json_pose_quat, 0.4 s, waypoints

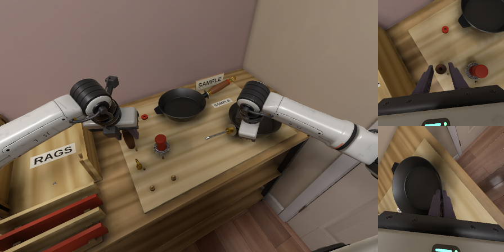R 507 -359 40, 24 -36 -90, -73 55 -41, 5. L 593 67 72, 39 -8 -92, -20 -98 0, 46. Head -16 46. Camera 147 -22 540, 67 -19 -72, -27 -96 0
{"right": {"position": [0.507, -0.359, 0.040], "rotation": [0.030, -0.420, 0.880, -0.219], "gripper": 0.005}, "left": {"position": [0.593, 0.067, 0.072], "rotation": [0.022, 0.974, -0.096, 0.202], "gripper": 0.046}, "head": [-0.277, 0.806]}

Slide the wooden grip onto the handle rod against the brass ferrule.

{"right": {"position": [0.506, -0.360, 0.039], "rotation": [0.026, -0.419, 0.882, -0.215], "gripper": 0.000}, "left": {"position": [0.593, 0.067, 0.066], "gripper": 0.006}, "head": [-0.274, 0.804]}
